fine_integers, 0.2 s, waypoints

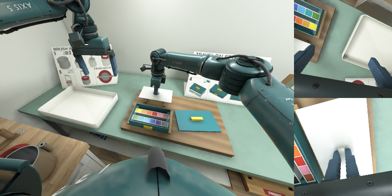R 569 -14 104, 1 -1 -100, 98 -18 1, 11. L 454 220 287, 0 0 -100, 0 100 0, 110. Base. Camera 112 6 480, 73 6 -68, 8 -100 0
56934,-1353,10392,23999,20086,-22,1110,45427,21965,28729,-4,31414,-12,11000,0,0,0

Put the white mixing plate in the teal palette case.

52783,-592,10744,24219,20262,-135,24,45421,21952,28735,-4,31412,-7,11000,-16,-15,-1
